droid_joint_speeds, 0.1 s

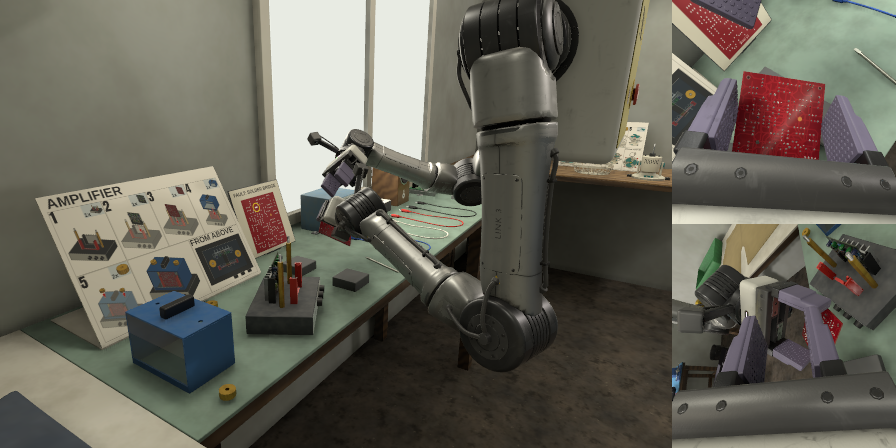R joints 30 18 -38 100 95 -74 161, 444 20 1000, -25 91 -34, 80 -1 -60, 36. L joints -11 5 -18 125 31 -49 123, 413 51 924, 69 -63 -36, -72 -54 -45, 75. Torso joints 406. Base. Camera -113 850 1209, 53 -79 -29, -83 -56 0

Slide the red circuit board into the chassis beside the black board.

[0.00, 0.00, 0.00, 0.00, 0.00, 0.00, 0.00, 0.61, 0.11, 0.63, -0.05, 0.20, 0.58, 0.59, -0.62, 0.31, 0.000, 0.000, 0.000, 0.00]
